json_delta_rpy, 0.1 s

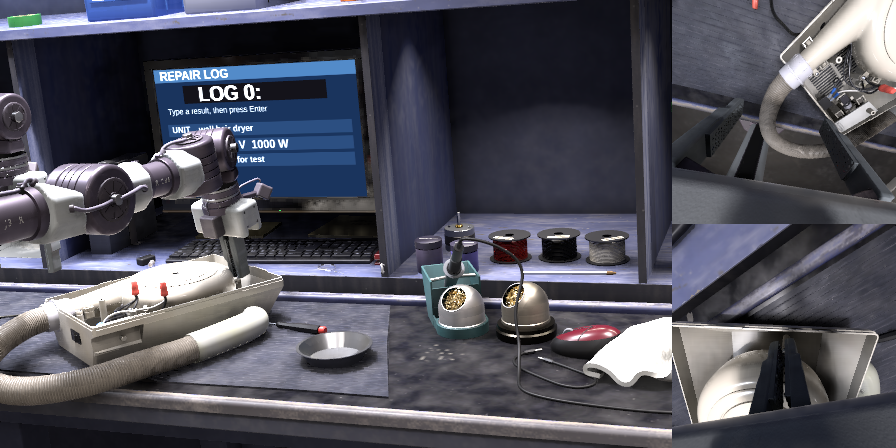R 753 -319 980, 15 -4 -99, -27 -96 0, 5. L 508 -79 1078, 0 0 -100, 0 -100 0, 104. Camera -829 -1184 1507, 89 38 -24, 37 -92 -10

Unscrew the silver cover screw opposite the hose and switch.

{"right": {"grip": 0.00}}
